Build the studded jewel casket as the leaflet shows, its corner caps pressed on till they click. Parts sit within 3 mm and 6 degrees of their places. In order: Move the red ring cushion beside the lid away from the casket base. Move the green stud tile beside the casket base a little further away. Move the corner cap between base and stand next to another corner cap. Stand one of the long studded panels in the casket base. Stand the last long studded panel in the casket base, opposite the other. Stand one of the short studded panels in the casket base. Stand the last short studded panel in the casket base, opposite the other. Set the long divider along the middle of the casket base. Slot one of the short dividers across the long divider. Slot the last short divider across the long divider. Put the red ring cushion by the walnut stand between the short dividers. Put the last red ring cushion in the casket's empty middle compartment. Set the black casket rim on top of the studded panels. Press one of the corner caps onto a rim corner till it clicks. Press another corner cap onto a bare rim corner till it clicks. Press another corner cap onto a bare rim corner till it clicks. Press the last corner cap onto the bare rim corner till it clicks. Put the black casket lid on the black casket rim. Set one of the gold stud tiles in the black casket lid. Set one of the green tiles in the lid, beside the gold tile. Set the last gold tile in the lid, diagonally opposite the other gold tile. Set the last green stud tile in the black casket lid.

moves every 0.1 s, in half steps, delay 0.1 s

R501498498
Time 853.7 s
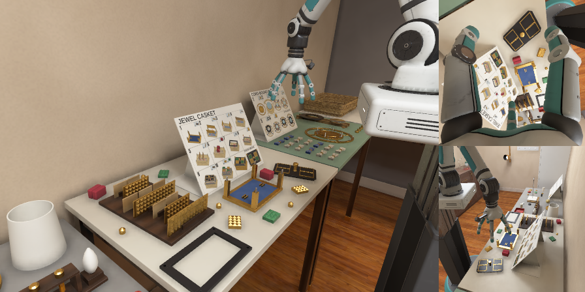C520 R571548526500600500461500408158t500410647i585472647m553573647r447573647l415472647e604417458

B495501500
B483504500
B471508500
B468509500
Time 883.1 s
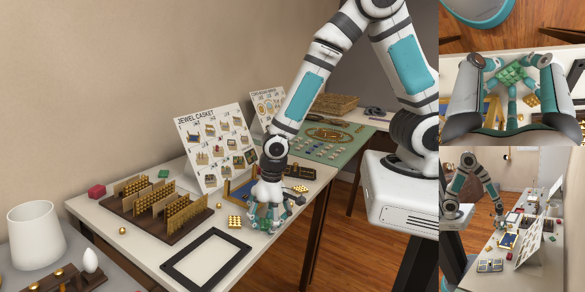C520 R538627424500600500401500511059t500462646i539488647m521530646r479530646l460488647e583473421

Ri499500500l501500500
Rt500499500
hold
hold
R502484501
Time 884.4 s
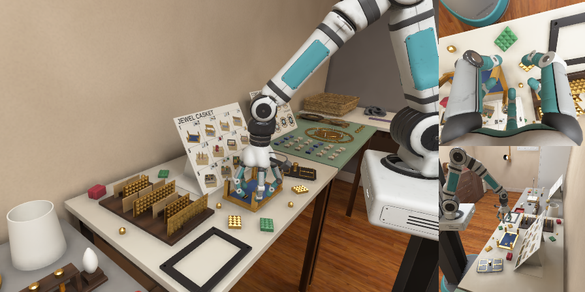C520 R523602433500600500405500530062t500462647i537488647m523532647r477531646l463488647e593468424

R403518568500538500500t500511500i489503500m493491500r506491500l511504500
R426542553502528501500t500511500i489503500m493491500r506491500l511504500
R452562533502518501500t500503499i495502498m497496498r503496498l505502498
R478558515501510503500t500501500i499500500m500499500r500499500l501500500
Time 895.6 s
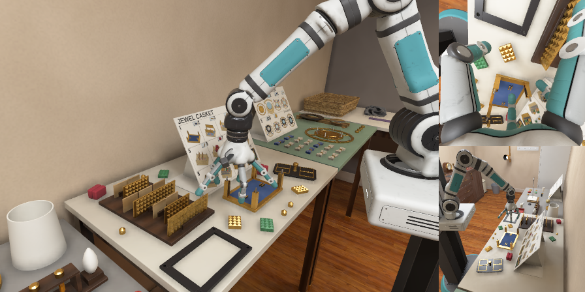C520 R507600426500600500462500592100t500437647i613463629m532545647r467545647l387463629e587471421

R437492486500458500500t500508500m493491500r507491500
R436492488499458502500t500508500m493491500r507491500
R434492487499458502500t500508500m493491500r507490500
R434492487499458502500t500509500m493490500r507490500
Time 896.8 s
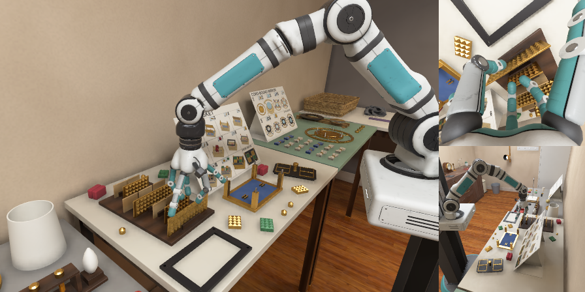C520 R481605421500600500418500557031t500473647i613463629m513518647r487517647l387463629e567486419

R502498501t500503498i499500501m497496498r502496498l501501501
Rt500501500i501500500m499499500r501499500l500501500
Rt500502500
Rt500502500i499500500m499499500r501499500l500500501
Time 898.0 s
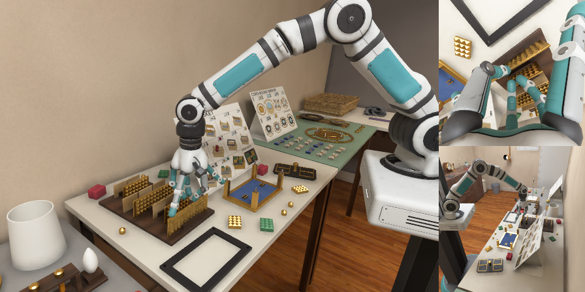C520 R481605421500600500418500557019t500482647i610464632m510514646r490514646l390464632e567486419

Ri503499497
hold
Rl497499497
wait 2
R504506502
R504520502
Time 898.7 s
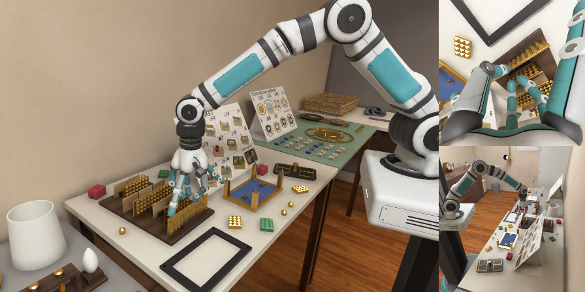C520 R481605421500600500418500557021t500481647i613463629m511515646r489514646l389464631e567486419

R502536501
R503546499
R503542499
R504526502
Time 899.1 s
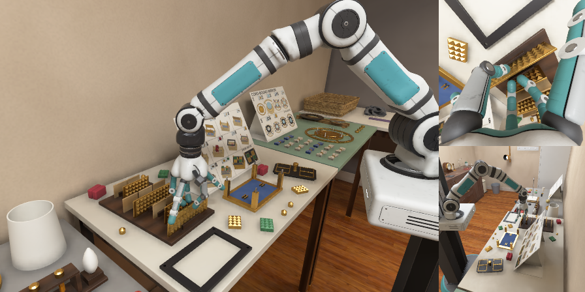C520 R481613421500600500418500557021t500481647i613463629m511515646r489514646l389464631e563490419

R504510502
hold
hold
R502498501
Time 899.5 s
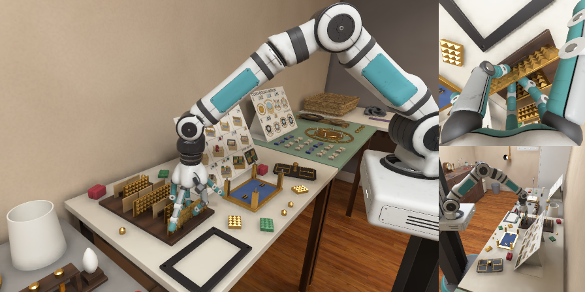C520 R481616421500600500418500557021t500481647i613463629m511515646r489514646l389464631e563491419

Rt500502500m499499500r501499500l499499499
Rt500506500m497496500r503496500
hold
Rt500506500m497496500r503496500l499500499
Rt500506500m497496500r503496500
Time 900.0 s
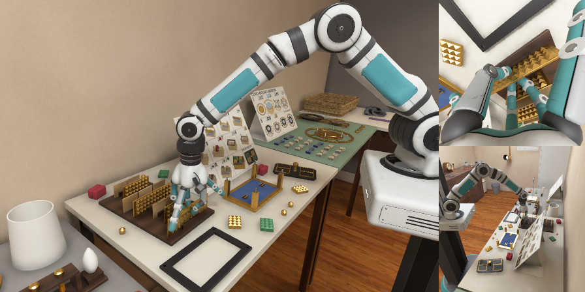C520 R481616421500600500418500557010t500488647i613463629m508511647r492511647l388463630e563491419

Rt500506500m497496500r501500500
Rt500504497i499500501m498497497r503497497
Rt500511492i496501504m494491493r506491493l501500501
Rt500517487i494502505m491486489r510486489l504501503
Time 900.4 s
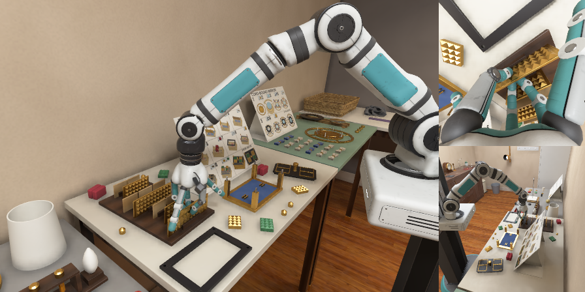C520 R481616421500600500418500557007t500490647i612463630m507510647r493510646l389464631e563491419

Rt500518487i494502505m490486489r510485490l506502505
Ri494502505r509486490l506502505
Ri494502505l506502505
Ri494502505l506502505
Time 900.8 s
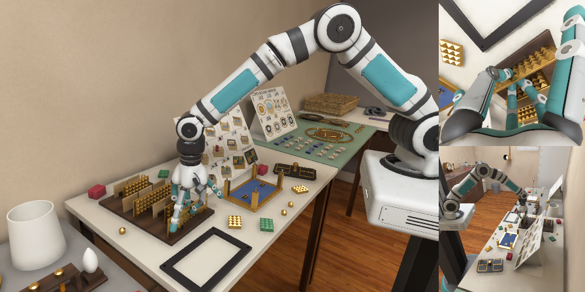C520 R481616421500600500418500557006t500490646i605466636m506509646r494509646l396466637e563491419

Ri494502504
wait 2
Ri496501502r508486491
R502494501i495502503m491486490
hold
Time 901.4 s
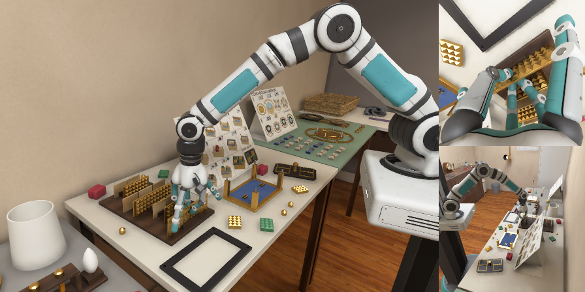C520 R481616421500600500418500557006t500490646i597468641m506509646r494509646l400467640e563491419

Ri496502502
hold
Ri497501501
Ri497501501
R503488499
R503474499
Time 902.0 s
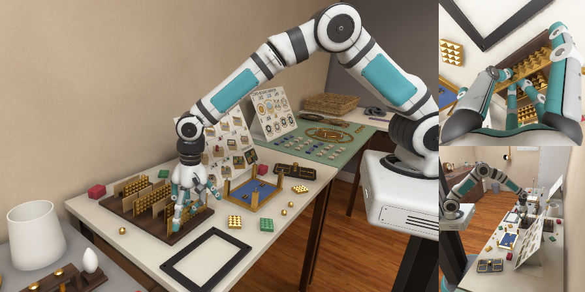C520 R481616421500600500418500557006t500490646i590471645m506509646r494509646l400467640e563491419

R507450504
R514422508
R538416523
R572436544
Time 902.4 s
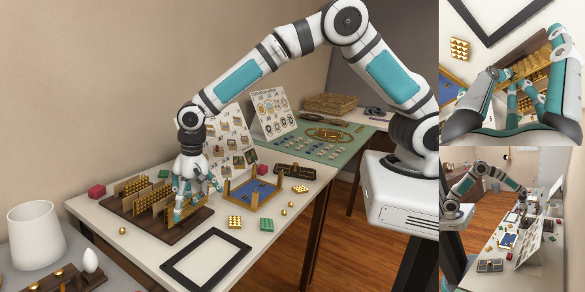C520 R483604422499600500418500557006t500490646i589471645m507509646r494509646l400467640e570483420

R597460560501502498500
R606472565501504498500
R606476565
R606476565500502500500
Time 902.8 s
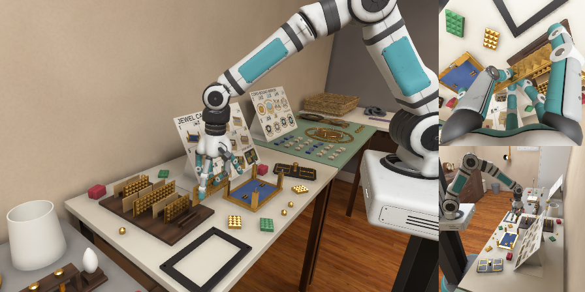C520 R506596436500600500419500559006t500490646i589471645m506509646r494509646l400467640e587471424

R606476565500504500500
R608478566
R607478568501502498500
R605476567501502498500
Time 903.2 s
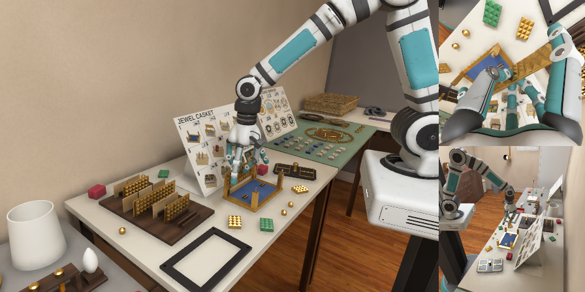C520 R525592448499600500420499560006t500490646i589471645m506509646r494509646l400467640e604464426

R599486561501502498500t500517489r507485490
R589504553501502498500
R565518540501502498500
R531526522
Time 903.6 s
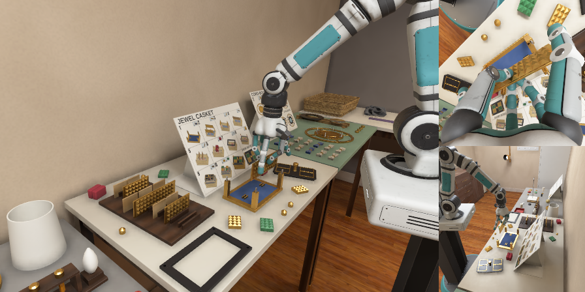C520 R545591460499600500421499562005t500490646i589471645m506509646r493509646l400467640e614461426

R510522508
R502510501
hold
hold
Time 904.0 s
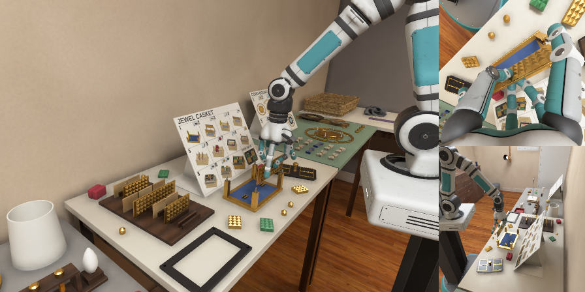C520 R547595462500600500421500562005t500490646i589471645m506509646r493509646l400467640e612462427

hold
hold
R502498501m493486490
R502500501
hold
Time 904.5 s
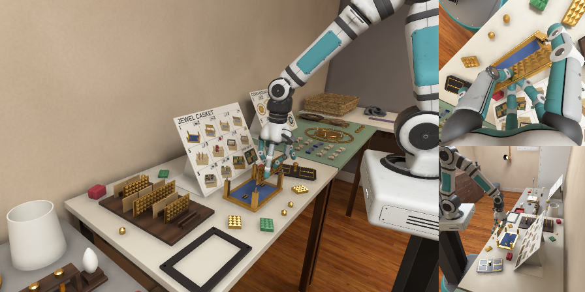C520 R547596462500600500421500562005t500490646i589471645m506509646r493509646l400467640e612462427

hold
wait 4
R503506499
R503514499499498497500
R502518501
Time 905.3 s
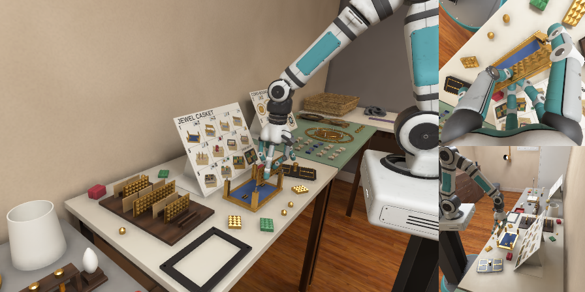C520 R547598462501600500421501561005t500490646i589471645m506509646r493509646l400467640e610463428

R501518503499500497500
R502514501
R503510499498500499500
R503510499
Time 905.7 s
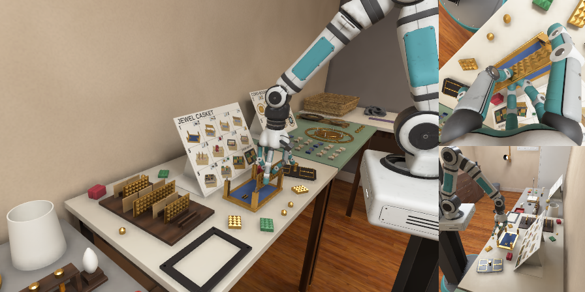C520 R547602462502600499421503561005t500490646i589471645m506509646r493509646l400467640e606464430

R502510501
hold
hold
hold
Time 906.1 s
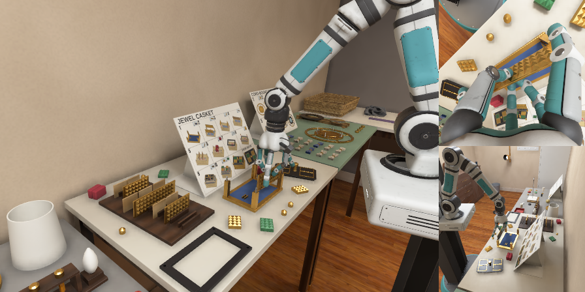C520 R547603462502600499421503561005t500490646i589471645m506509645r493509646l400467640e605464431

R501486498
R501474498
R501468498
R503470499
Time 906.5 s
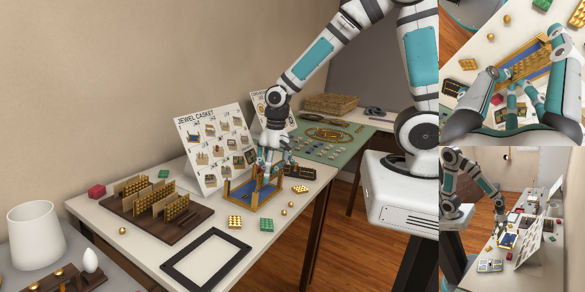C520 R547599462502600499421502561005t500490646i589471645m506509646r493509646l400467640e608463429

R504480502
hold
hold
hold
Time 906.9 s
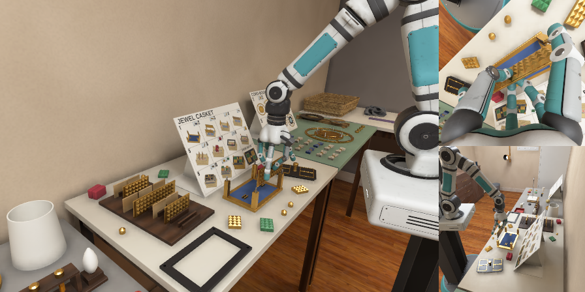C520 R547597462502600499421502561005t500490646i589471645m506509646r493509646l400467640e609463429

hold
R503496499
Rt500518488m494486491
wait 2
R502500501502500501500
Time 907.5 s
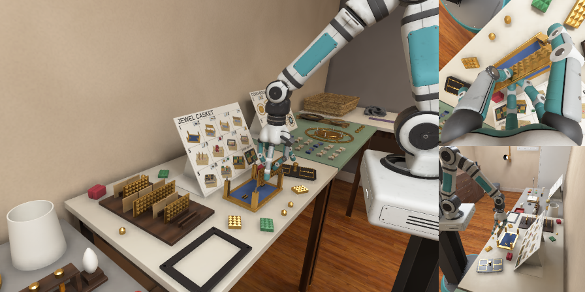C520 R547597462502600499421502561005t500490646i589471645m506509646r493509646l400467640e609463429

R500502500
R501510498
R502514501499498497500
R504516502
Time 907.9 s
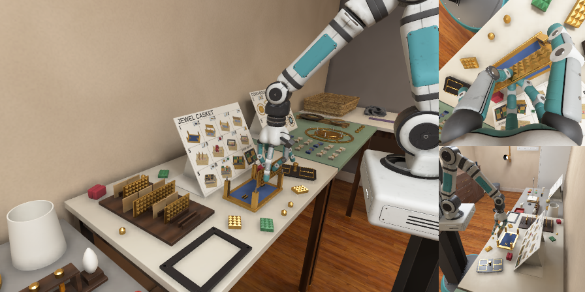C520 R547599461502600500421502561005t500490646i589471645m506509646r493509646l400467640e607463430

R502512501500500500500
R503510499
R503508499
hold
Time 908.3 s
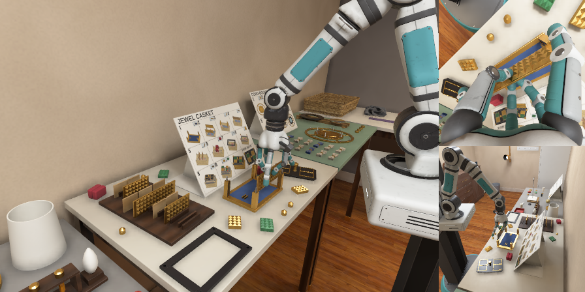C520 R547603462503600499421503561005t500490646i589471645m506509646r493509646l400467640e605464431

R502498501
hold
hold
R502510501
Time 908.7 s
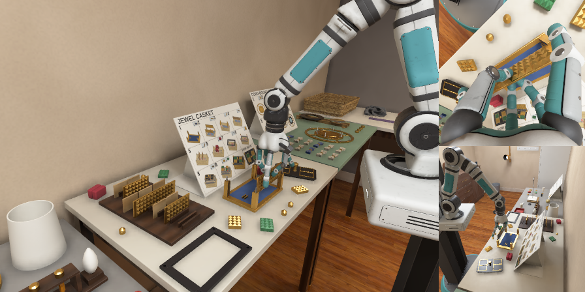C520 R546603462503600499421503561005t500490646i589471645m506509646r493509646l400467640e605464431

R502526501
R503544499
R503552499
R503542499
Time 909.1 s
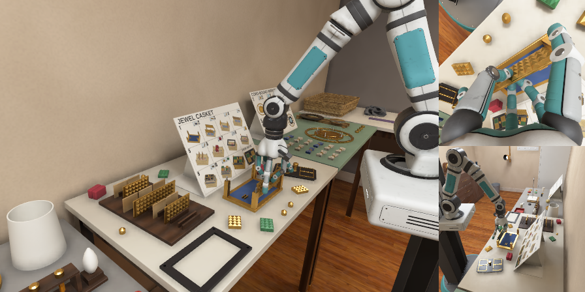C520 R547612462503600499421503561005t500490646i589471645m506509646r493509646l400467640e598467434

R502526501
hold
R503500499
hold
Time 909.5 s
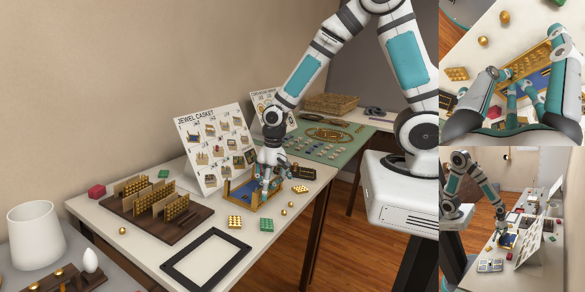C520 R546616462503600499421503561005t500490646i589471645m506509646r493509646l400467640e595469436

hold
R502498501t500514491m496489493r505489493
Rt500505497m498496498r502496498
Rt500499500m500501500r500501500
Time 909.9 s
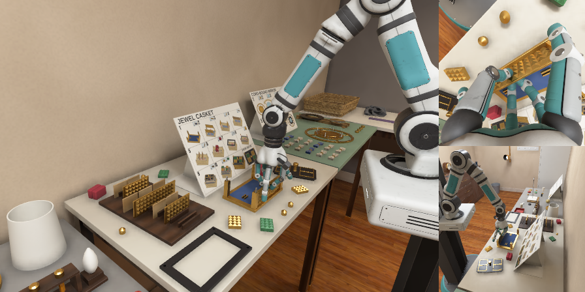C520 R546616462503600499421503561006t500489646i589471645m507509646r493509646l400467640e595469436

hold
Rm501501500r499501500
Rt500500499
Rt500498499m502502499r498502499
